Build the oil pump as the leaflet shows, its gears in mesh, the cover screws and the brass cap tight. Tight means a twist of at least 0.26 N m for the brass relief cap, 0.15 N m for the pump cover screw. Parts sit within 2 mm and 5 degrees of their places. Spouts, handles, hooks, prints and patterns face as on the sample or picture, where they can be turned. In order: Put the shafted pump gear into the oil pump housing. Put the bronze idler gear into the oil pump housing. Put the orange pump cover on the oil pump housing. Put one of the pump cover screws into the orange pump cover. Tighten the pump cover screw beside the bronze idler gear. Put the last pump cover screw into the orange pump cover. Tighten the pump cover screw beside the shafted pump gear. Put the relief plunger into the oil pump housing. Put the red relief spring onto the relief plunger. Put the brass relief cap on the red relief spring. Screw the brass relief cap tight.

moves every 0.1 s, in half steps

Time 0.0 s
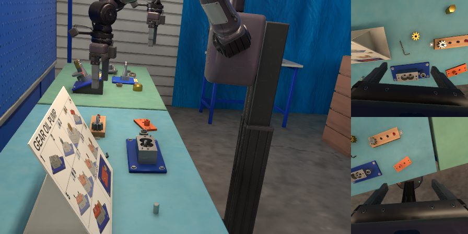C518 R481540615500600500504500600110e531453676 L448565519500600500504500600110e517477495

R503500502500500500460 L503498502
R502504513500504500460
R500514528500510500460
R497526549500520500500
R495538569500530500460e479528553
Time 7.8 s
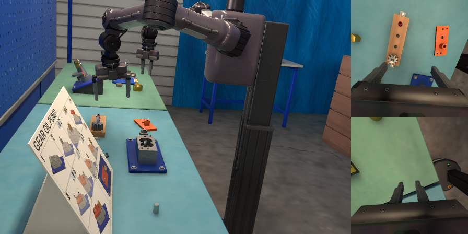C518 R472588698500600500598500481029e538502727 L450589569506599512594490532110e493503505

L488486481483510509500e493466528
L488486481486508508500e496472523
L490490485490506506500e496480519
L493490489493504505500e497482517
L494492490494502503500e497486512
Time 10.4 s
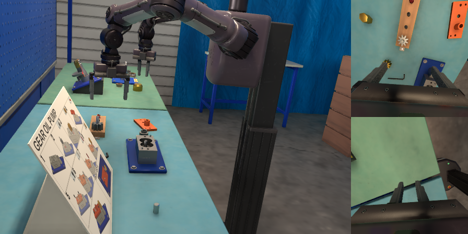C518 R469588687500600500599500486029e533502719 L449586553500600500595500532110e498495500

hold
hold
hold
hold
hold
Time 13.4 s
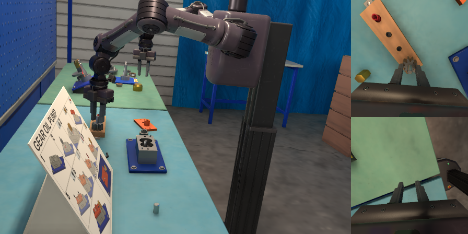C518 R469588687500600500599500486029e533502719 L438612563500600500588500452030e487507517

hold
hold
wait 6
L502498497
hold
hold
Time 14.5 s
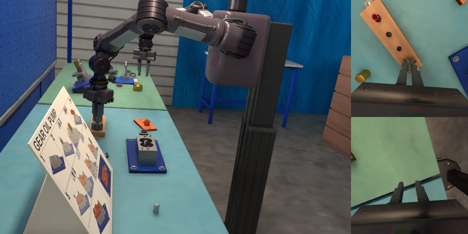C518 R469588687500600500599500486029e533502719 L438612563500600500588500452011e487507518

hold
L502478497
L505460496
L514452490502504501500
L526454478502510501500
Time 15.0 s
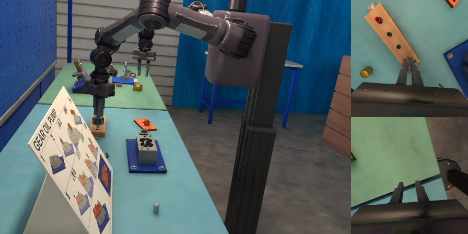C518 R469588687500600500599500486029e533502719 L440604561500600500587500450011e489503515

L544458457500520500500
L562464440500528500500
L574472429500534500500
L581478426500540500500e555490419
L582482424498544499500e559500419
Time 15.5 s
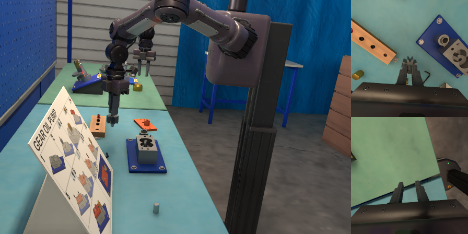C518 R469588687500600500599500486029e533502719 L458597544499600500567501426011e501496495

L579484425498546499500e566496426
L579484425500546500500
L581484426500544500500
L582488424499542497500
L579492425498540499500
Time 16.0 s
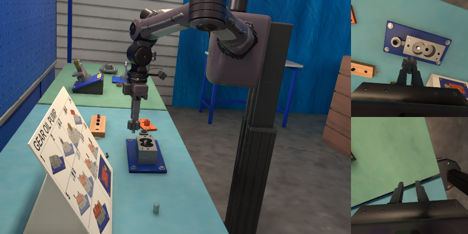C518 R469588687500600500599500486029e533502719 L479594524500600500531500405011e524499474

L571498434500532500500
L558506447500522500500
L539516466498512499500
L518522483
L508518495
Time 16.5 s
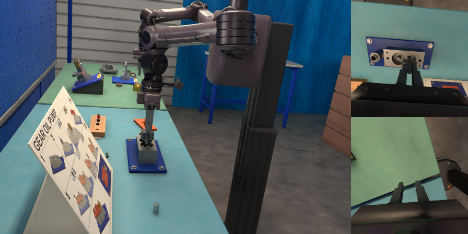C518 R469588687500600500599500486029e533502719 L490598514500600500517500401011e541509465

L503510499
L503504499e494510501
L503502499
hold
hold
hold
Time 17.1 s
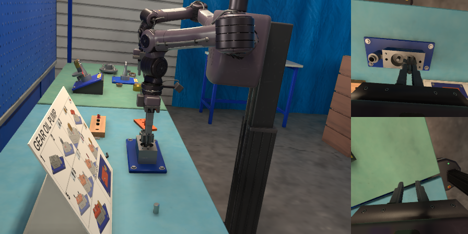C518 R469588687500600500599500486029e533502719 L490599513500600500517500401011e541511465

hold
hold
L502498501
hold
L503498502
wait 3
L501504498
L501510498
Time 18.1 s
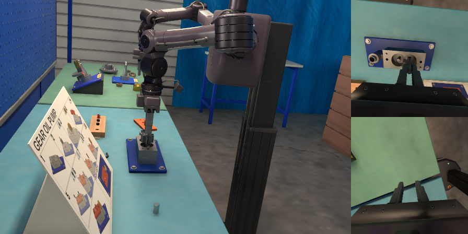C518 R469588687500600500599500486029e533502719 L490600514500600500517500401011e541511465

L501516498
L503516499e496510500
L503508499
hold
hold
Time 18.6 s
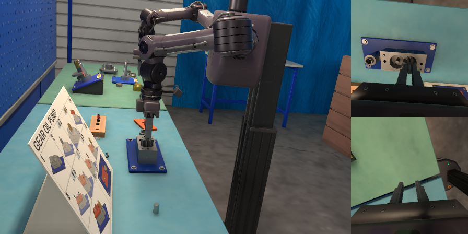C518 R469588687500600500599500486029e533502719 L490603514500600500517500401011e540513465

hold
L502506501
L502514501
L500516500
L500514500
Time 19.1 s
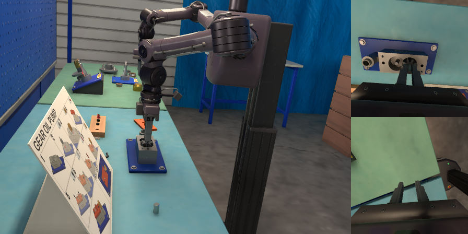C518 R469588687500600500599500486029e533502719 L490607514500600500517500401011e539513465

L500512500
L500510500e496512500
hold
L500498500502500501513
hold
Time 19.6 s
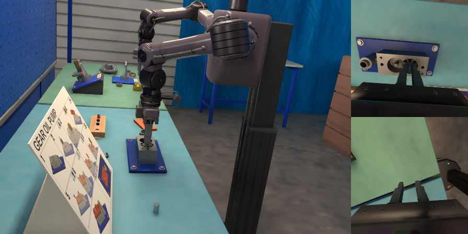C518 R469588687500600500599500486029e533501719 L490609514500600500517500401011e539515465

hold
hold
hold
hold
hold
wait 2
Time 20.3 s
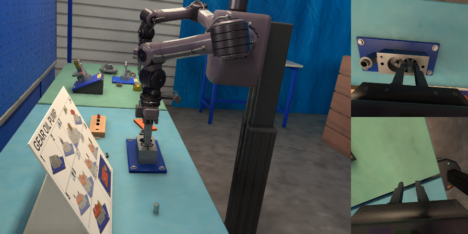C518 R469588687500600500599500486029e533501719 L490609514500600500517500401024e539515465

L503480499
L502462501
L489460502500502500500
L472468506500508500536
L442480513500518500500
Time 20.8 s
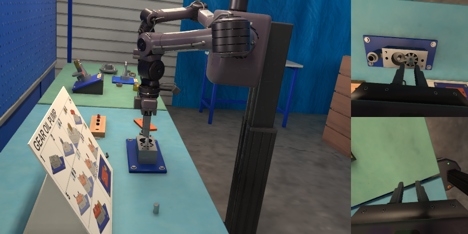C518 R469588687500600500599500486029e533501719 L487601514500600500514500401024e538513465

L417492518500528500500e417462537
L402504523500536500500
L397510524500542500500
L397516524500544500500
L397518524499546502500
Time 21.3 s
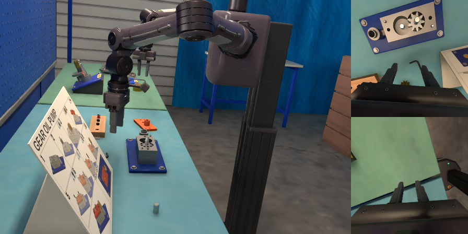C518 R469588687500600500599500486029e533502719 L460603520501600500480500402060e514506478

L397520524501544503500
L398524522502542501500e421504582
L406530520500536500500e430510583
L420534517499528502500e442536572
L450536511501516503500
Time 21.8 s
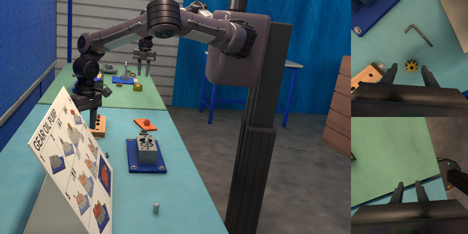C518 R469588687500600500599500486029e533502719 L433610527501600500446500416060e495509498

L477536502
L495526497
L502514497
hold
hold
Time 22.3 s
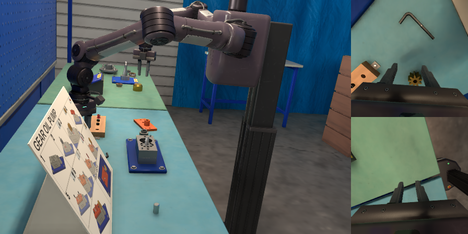C518 R469588687500600500599500486029e533502719 L430616527500600500444500417060e493513501

hold
L489500502
L472498506
L456498510500498500500
L447498511500496500500
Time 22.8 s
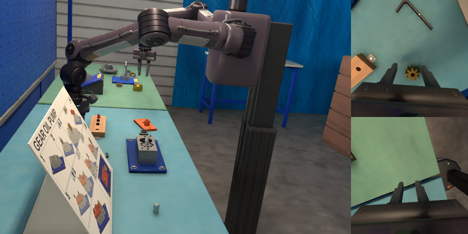C518 R469588687500600500599500486029e533502719 L422616529500600500445500416060e489515508

L454498513
L469498508
L487498501
hold
L504498498
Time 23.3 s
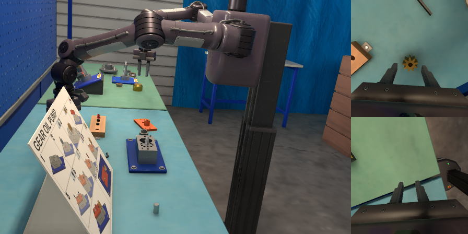C518 R469588687500600500599500486029e533502719 L416616530500600500446500416060e486519518

hold
L504500498
L505508496
L505516492
L504518493500498500500
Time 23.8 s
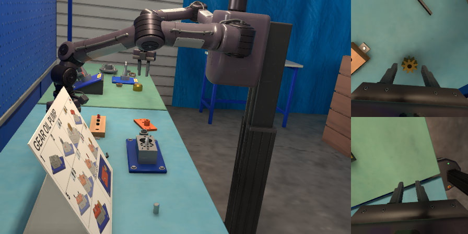C518 R469588687500600500599500486029e533502719 L416618530500600500446500416060e486520518

L505516496e494528513
L506510499
hold
hold
L504498498500500500479
hold
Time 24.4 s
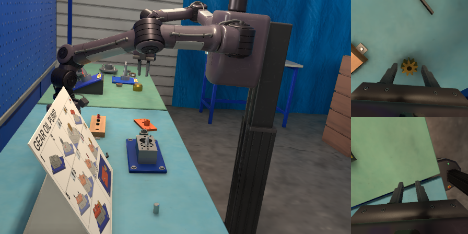C518 R469588687500600500599500486029e533502719 L416620530500600500447500415060e486523519

hold
hold
hold
hold
L506498499500500500494
hold
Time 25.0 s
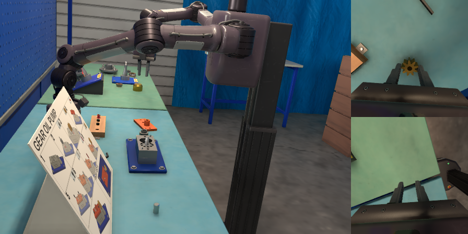C518 R469588687500600500599500486029e533502719 L416620530500600500447500415042e485523519

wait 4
L507498497
hold
hold
hold
L507478497500502500500
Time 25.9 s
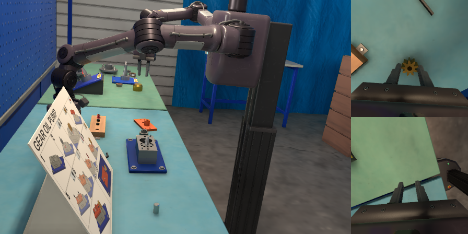C518 R469588687500600500599500486029e533502719 L416620530500600500447500415042e486522518

L511458498500504500500
L524444496499508502500
L539442494500514500500
L558446492502520501500
L575456491500524500500
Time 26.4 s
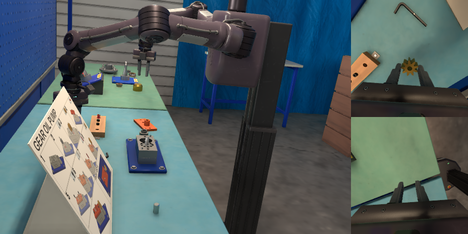C518 R469588687500600500599500486029e534502719 L424607529499600500438499422042e491511505

L592462490501530498500
L605468489501536498500
L612476489501538498500
L615482488501540498500
L616484489498540499500
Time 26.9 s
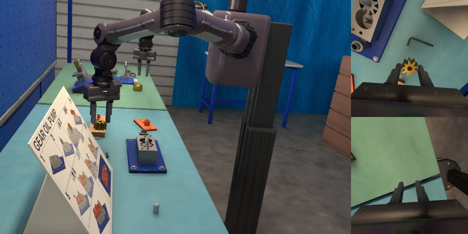C518 R469588687500600500599500486029e533502719 L451600526499600500416500446042e508505484

L616484489498538499500e564496448
L616486489501536498500e569498452
L615490488501534498500
L602498489501528498500
L584506492499518497500
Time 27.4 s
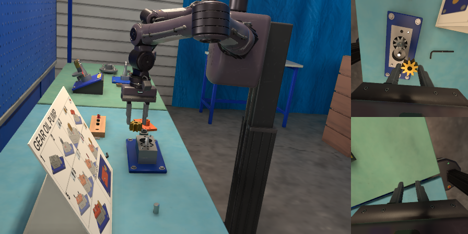C518 R469588687500600500599500486029e533502719 L481597523499600500403499476042e528507470

L554516494498510499500
L525522497
L510520499
L506512499
L503506499
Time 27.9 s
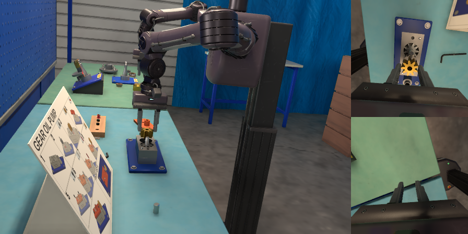C518 R469588687500600500599500486029e533502719 L489602522500600500402500480042e532510468

L503504499
hold
hold
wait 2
L502498501
L499498502
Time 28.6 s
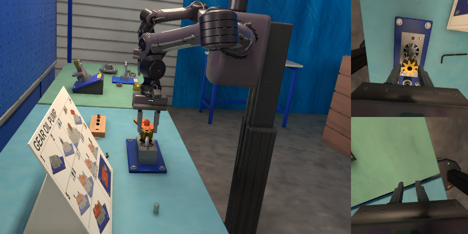C518 R469588687500600500599500486029e533502719 L489603522500600500402500480042e532510468

hold
hold
hold
L503506499500502500500
L502514501500506500500
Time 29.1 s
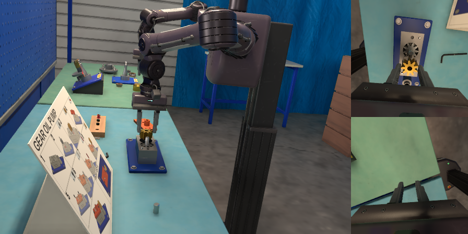C518 R469588687500600500599500486029e533502719 L488603523500600500402500481042e531510468

L502518501
L502516501
L503510499
L502504501502500501500
hold
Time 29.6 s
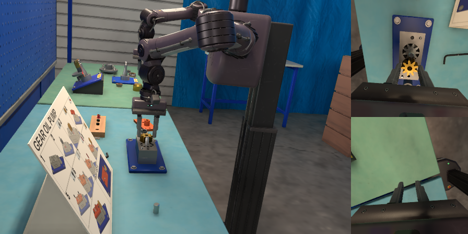C518 R469588687500600500599500486029e533502719 L489607523500600500401500483042e530511468

hold
L502504501
L502512501
L500514500
L500512500500500500512
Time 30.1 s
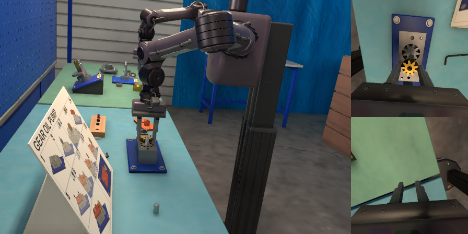C518 R469588687500600500599500486029e533502719 L489609523500600500401500483042e529512469

L502506501
hold
hold
hold
hold
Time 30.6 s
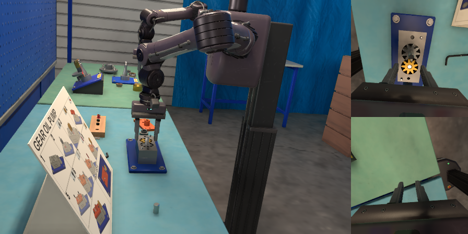C518 R469588687500600500599500486029e533502719 L488610523500600500401500483054e529512469

hold
hold
L502482501
L502466508500498500524
L500464533500496500500
L496472562500494500500
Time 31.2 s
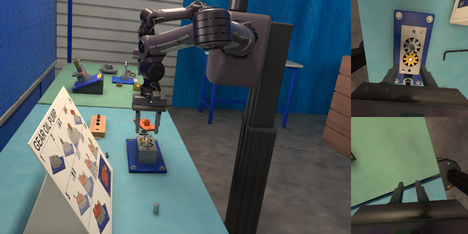C518 R469588687500600500599500486029e533502719 L488604528500600500402500481054e527510470

L492484594500492500500
L491494618500488500500e392474580
L491502629500486500500e389480595
L491506632500484500500e396492609
L494506632502484501500
